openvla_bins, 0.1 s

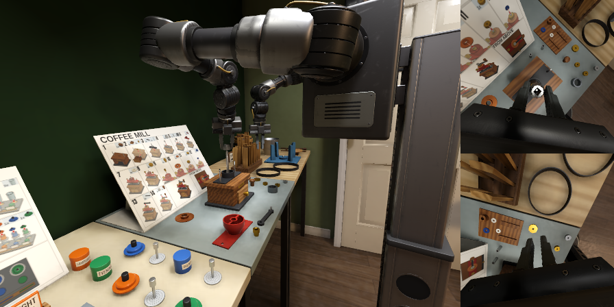R 163 -37 1150, 4 98 19, 100 -5 4, 15. L -15 -32 867, -1 81 58, 99 -6 10, 30. Base. Camera 1227, -4 -98 -19

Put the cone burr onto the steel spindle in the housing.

128 128 128 128 128 128 34 128 133 129 128 128 128 48 128 128 128
